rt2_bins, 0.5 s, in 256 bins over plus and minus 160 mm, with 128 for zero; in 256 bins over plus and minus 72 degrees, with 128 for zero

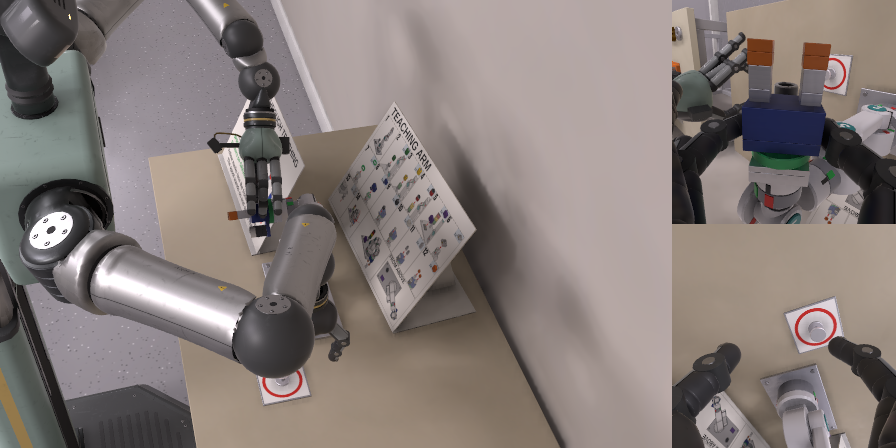R 416 -246 200, 0 0 -100, -96 28 0, 65, tips 0 -42 145, 23 102 130, 0 41 146, -23 101 131. L 389 -2 329, -17 -70 -70, 5 70 -71, 45, tips 0 32 144, 23 -79 145, 0 -32 147, -23 -77 145. Base. Camera 171 -1122 1432, 22 67 -71, 96 -28 3

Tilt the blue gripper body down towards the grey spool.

0 128 128 128 128 128 128 122 128 128 128 128 128 128 128 128 128 128 128 128 128 128 128 128 128 128 156 128 147 133 128 128 128 128 100 138 128 128 128 128 128 128
